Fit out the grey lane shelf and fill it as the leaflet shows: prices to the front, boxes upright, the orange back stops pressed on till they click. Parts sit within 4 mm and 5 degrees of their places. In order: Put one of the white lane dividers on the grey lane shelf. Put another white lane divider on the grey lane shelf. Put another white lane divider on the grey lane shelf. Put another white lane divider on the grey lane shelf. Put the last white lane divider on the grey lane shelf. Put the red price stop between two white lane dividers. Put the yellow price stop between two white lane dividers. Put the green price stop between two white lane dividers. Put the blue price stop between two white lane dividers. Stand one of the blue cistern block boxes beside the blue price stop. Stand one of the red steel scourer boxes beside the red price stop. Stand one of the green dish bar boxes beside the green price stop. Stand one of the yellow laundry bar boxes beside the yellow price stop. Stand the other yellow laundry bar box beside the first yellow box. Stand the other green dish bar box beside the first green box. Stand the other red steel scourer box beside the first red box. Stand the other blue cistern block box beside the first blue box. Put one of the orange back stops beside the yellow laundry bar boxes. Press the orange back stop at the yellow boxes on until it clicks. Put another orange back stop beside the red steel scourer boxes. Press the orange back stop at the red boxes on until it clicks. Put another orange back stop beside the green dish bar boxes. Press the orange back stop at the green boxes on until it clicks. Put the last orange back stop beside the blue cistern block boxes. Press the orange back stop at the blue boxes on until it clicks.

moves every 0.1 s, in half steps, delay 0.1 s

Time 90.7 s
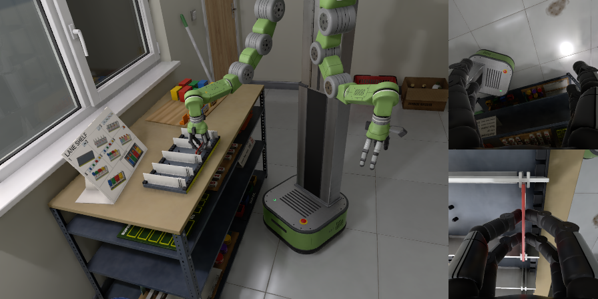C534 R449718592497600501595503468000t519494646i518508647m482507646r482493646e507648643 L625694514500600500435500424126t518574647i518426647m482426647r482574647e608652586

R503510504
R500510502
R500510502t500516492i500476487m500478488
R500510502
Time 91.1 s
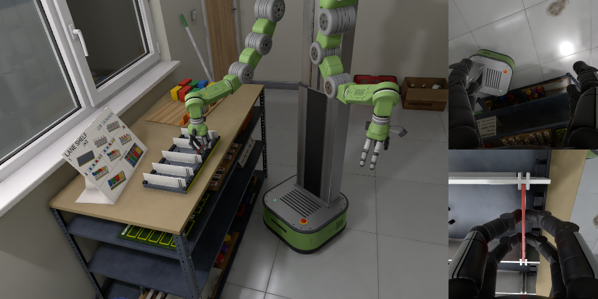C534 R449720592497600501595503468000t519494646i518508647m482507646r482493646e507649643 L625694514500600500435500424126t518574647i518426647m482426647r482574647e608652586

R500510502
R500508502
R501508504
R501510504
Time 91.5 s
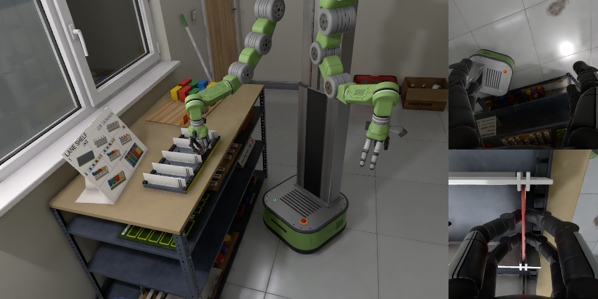C534 R449722592497600501595503468000t519494646i518508646m482507646r482493646e507648643 L625694514500600500435500424126t518574647i518426647m482426647r482574647e608652586

R503508504
R500498502
hold
hold
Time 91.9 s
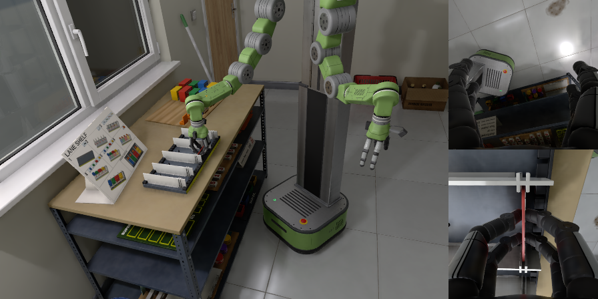C534 R449723592497600501595503468000t519494646i518508646m482507646r482493646e507648643 L625694514500600500435500424126t518574647i518426647m482426647r482574647e608652586

hold
R503498504
hold
Rt500514493i500478488m500480489r500519490
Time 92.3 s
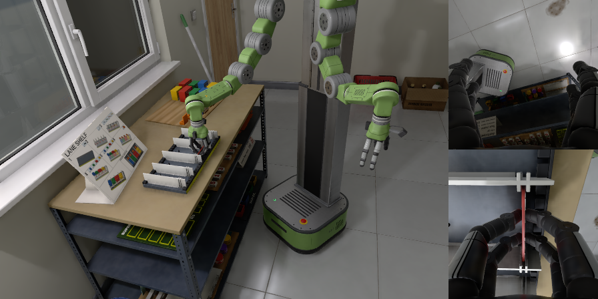C534 R449723592497600501595503468000t519494646i518508646m482507646r482493646e507648643 L625694514500600500435500424126t518574647i518426647m482426647r482574647e608652586

Rt500506497i500490495m500491496r500509496
Rt500499500i500500501m500500501r500500501
R500496502i500501500m500501500r500499500
Rt500499500i500502500m500501500r500498500
Rt500498499i500502499m500502499r500498499
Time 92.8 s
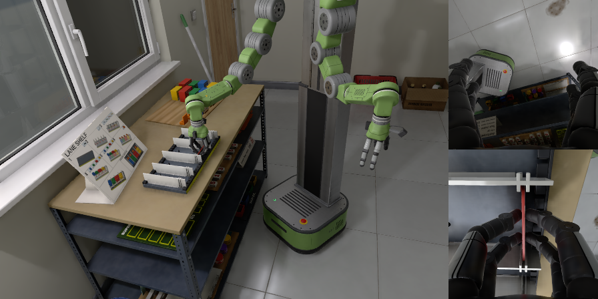C534 R449723592497600501595503468002t519492647i518510647m482509647r482492647e507649643 L625694514500600500435500424126t518574647i518426647m482426647r482574647e608652586

Rt500496499i500503499m500503499r500497499
Rt500494500i500505500m500505500r500494500
Ri500503500r500496500
R503494504r500497501
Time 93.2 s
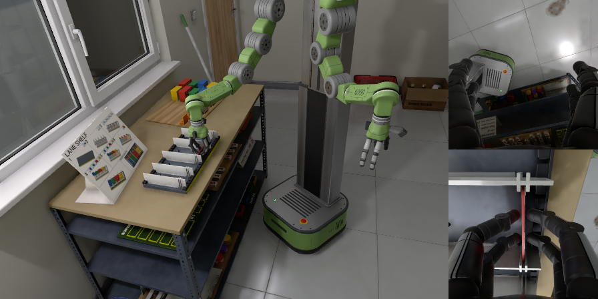C534 R449723592497600501595503468010t519487646i518514647m482513646r482487646e507649643 L625694514500600500435500424126t518574647i518426647m482426647r482574647e608652586

R501478504
R500458510t500498500i500502500m500502500r500498501
R499440536502500502500
R498438569503502504500r500499500
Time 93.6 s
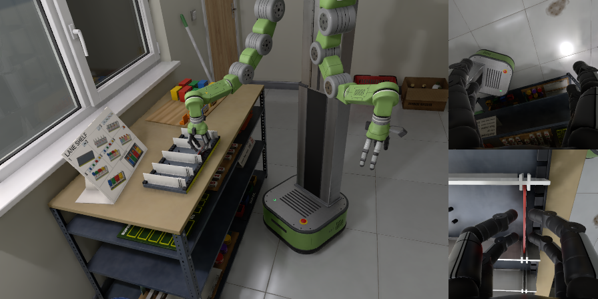C534 R449717593497600501595504468014t519485647i518515647m482515647r482485647e507649644 L625695513500600500435500424126t518574647i518426647m482426647r482574647e608652586

R497452602503502504500
R494474622503502504500
R494490632505504503500
R492498633505504503500
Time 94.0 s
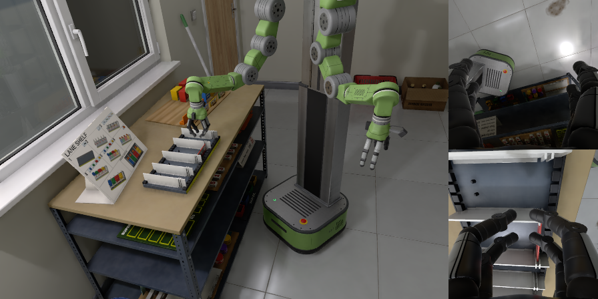C534 R447708614493600502594507467016t519484647i518516647m482516647r482485647e513655655 L625694514500600500435500424126t518574647i518426647m482426647r482574647e608652586

R488502633505504503500
R486502634505504505500
R482502634505504505500
R479500633505502505500
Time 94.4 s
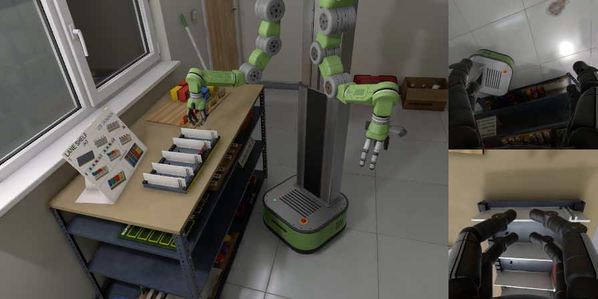C534 R444708641490599504593511464016t519484647i518516647m482516647r482485647e519660668 L625694514500600500435500424126t518574647i518426647m482426647r482574647e608652586

R477500631505502505500
R479500631505504505500
R486500634505504505500
R492500635505504505500
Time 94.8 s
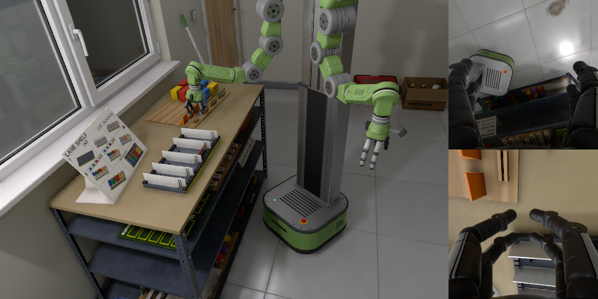C534 R439708668486599506591515463016t519484647i518516647m482516647r482485647e522662676 L625694514500600500435500424126t518574647i518426647m482426647r482574647e608652586

R500500634503504508500
R509502630503504508500
R522500630505504505500
R533500628505504505500
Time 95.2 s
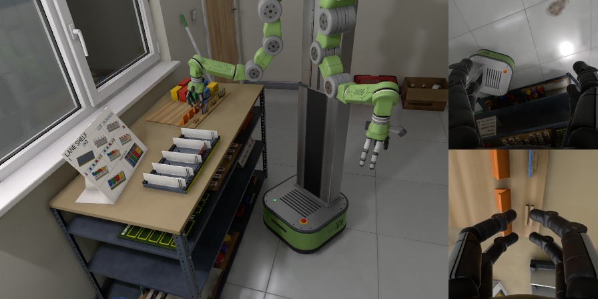C534 R439708695482598508590520460016t519484647i518516647m482516647r482485647e525663683 L624694514500600500435500424126t518574647i518426647m482426647r482574647e608652586

R545500625505504505500
R556500619505504505500
R566502614503504506500
R572510604503504506500
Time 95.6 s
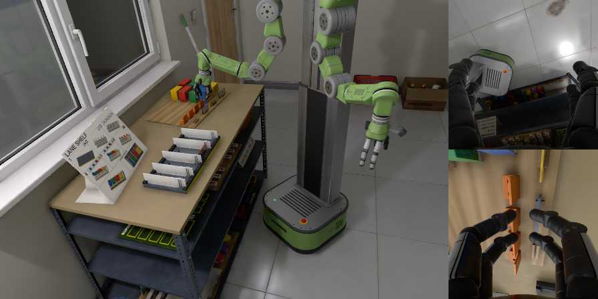C534 R449709720478597510588524459016t519484647i518516647m482516647r482485647e531664687 L624694514500600500435500424126t518574647i518426647m482426647r482574647e608652586

R566526589503502506500
R553542571505502503500
R531546542
R513542516
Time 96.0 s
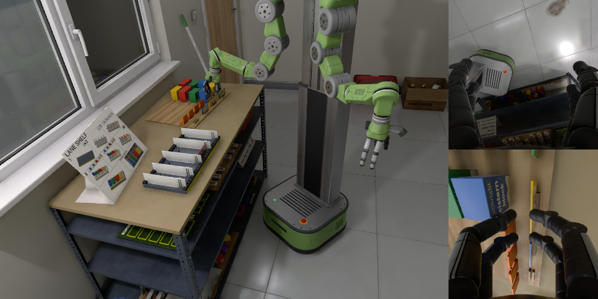C534 R461715738475596512586527458016t519484647i518516647m482516647r482485647e539666688 L625694514500600500435500424126t518574647i518426647m482426647r482574647e608652586

R503524504
hold
hold
hold
hold
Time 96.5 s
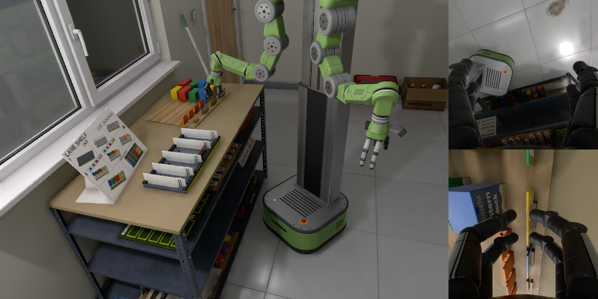C534 R461719739476596513586527458016t519484647i518516647m482516647r482485647e540666687 L624694514500600500435500424126t518574647i518426647m482426647r482574647e608652586

hold
R500500498
hold
hold
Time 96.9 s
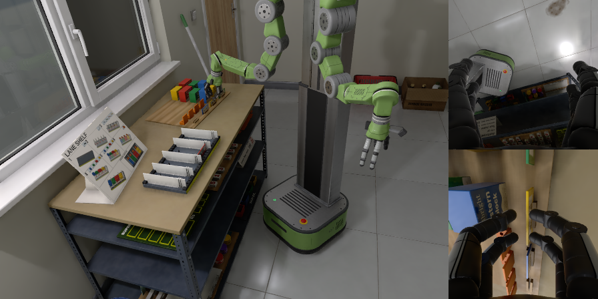C534 R461719738476596513586528458016t519484647i518516647m482516647r482485647e540666687 L625694514500600500435500424126t518574647i518426647m482426647r482574647e608652586

R502502500
R502512500
R502526500498500502500
R500532498
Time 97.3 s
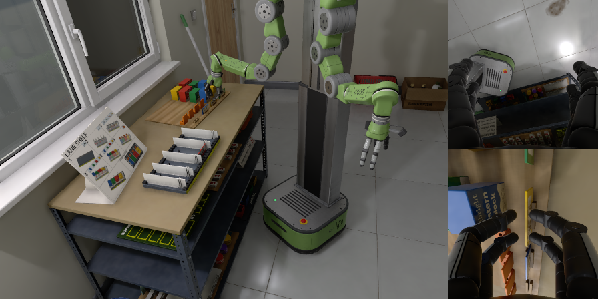C534 R461721738476596513586528458016t519484647i518516647m482516647r482485647e540667687 L625694514500600500435500424126t518574647i518426647m482426647r482574647e608652586

R502530498t500503500i500497500m500497500r500503500
R502518498500502500500t500505500i500495500m500495500r500505500
R502508500i500495500m500495500r500505500
Rt500505500i500495500m500495500r500505500
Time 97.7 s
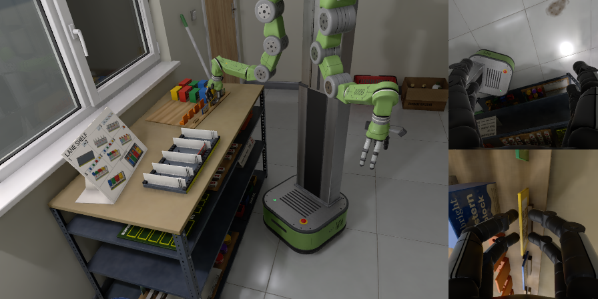C534 R461726738475596512586528457010t519488647i518513647m482513647r482487647e541667687 L625694514500600500435500424126t518574647i518426647m482426647r482574647e608652586

Rt500505500i500495500m500495500r500505500
Rt500505500i500495500m500495500r500505500
Rt500505500i500494500m500494500r500505500
Rt500505497i500491496m500491496r500508496
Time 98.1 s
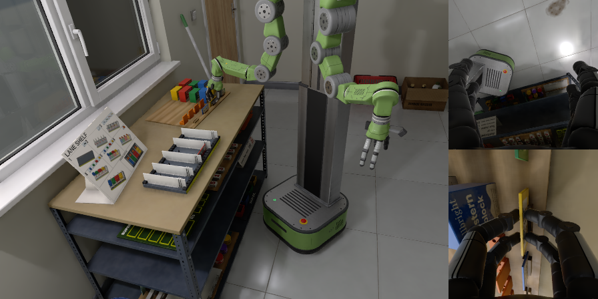C534 R461726738475596513586528457002t519492647i518510647m482509647r482492647e541667687 L625694514500600500435500424126t518574647i518426647m482426647r482574647e608652586

R500500502t500511494i500483491m500483491r500516491
Rt500515491i500477486m500477486r500523486
Ri500478488r500522488
Ri500479488m500478488
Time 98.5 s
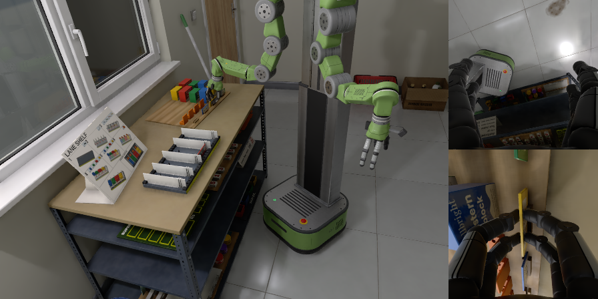C534 R462726738475596512586528457000t519493646i518507646m482508646r482493646e541667687 L625694514500600500435500424126t518574647i518426647m482426647r482574647e608652586

R500496502
R500480502
R498460498
R489436483500500500500
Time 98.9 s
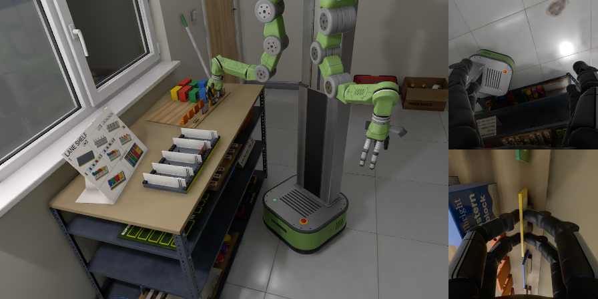C534 R462724738475596513586528457000t519493646i518507646m482507646r482493646e541667687 L625694514500600500435500424126t518574647i518426647m482426647r482574647e608652586

R478424461497498496500
R459434431497498494500
R443458405497498492500
R441478388497496492500
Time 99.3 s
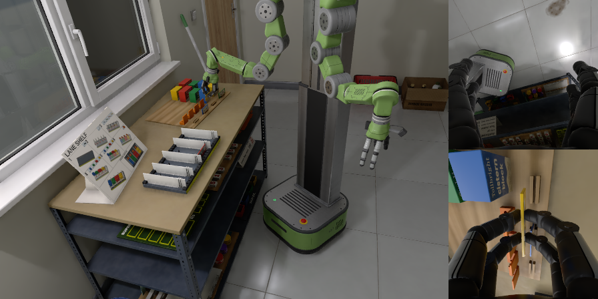C534 R456710727477597512587526457000t519494646i518508646m482507646r482493646e538665687 L625694514500600500435500424126t518574647i518426647m482426647r482574647e608652586

R444486381495496493500
R453492376495496493500
R461492372495496493500
R472490371495496493500
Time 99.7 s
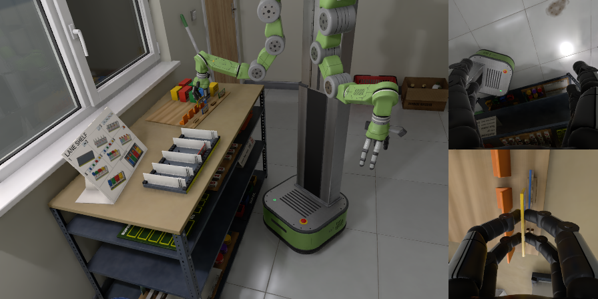C534 R445708702482598510589520459000t519494646i518508646m482507646r482493646e531664685 L624694514500600500435500424126t518574647i518426647m482426647r482574647e608652586

R481488371495496493500
R489490370495496493500
R497490371495498493500
R507490370493498493500
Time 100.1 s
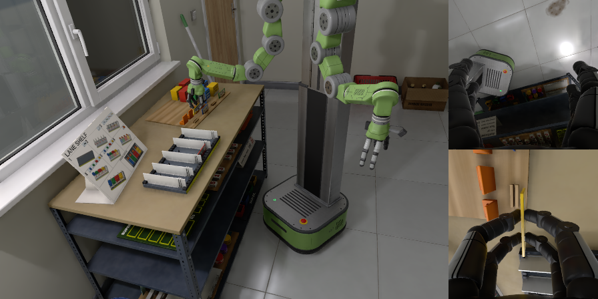C534 R441706675488599507591514461000t519494646i518508646m482507646r482493646e524662680 L624694514500600500435500424126t518574647i518426647m482426647r482574647e608652586

R515492370493496491500
R523490371495496491500
R532490374495496493500
R542490376495496493500
